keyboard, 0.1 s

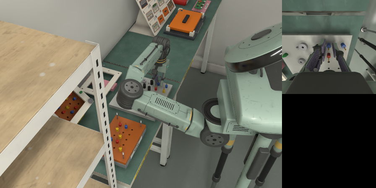R 90 1072 1166, 0 100 0, 92 0 -40, 21. Base. Camera 1094, 0 71 71, 100 0 0

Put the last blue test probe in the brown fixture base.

> x21
